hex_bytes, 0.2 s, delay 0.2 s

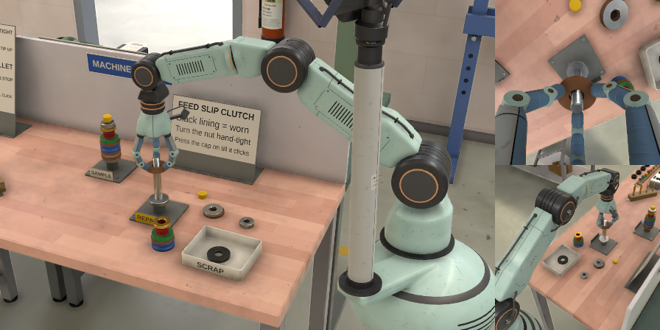R -230 838 1447, -1 100 0, 9 0 -100, 41, tips 0 -28 145, 25 14 145, -24 14 145. Base. Camera 1000, 0 50 86, 100 -1 0

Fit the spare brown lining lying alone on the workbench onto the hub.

80480295A8188057D0D1A800800800800800800800800800800800800
